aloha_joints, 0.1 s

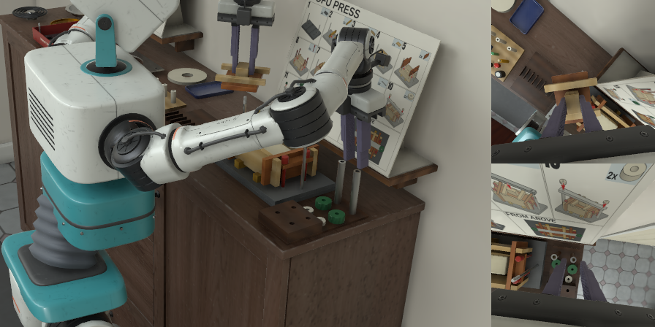R joints 126 44 -112 90 -70 88 -143, 517 -253 143, 15 1 -99, 9 -100 1, 32. L joints 122 30 -95 82 -64 105 -73, 470 159 199, 0 1 -100, 79 -61 0, 29. Torso joints 355. Base. Camera -438 -1458 913, 44 77 -46, 88 -48 5
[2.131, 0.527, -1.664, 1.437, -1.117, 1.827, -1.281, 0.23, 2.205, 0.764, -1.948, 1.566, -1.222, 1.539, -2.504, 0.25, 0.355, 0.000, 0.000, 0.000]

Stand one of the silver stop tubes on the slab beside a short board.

[2.158, 0.394, -1.668, 1.415, -1.059, 1.782, -0.958, 0.00, 2.203, 0.764, -1.949, 1.566, -1.223, 1.537, -2.503, 0.25, 0.356, 0.000, 0.000, 0.000]
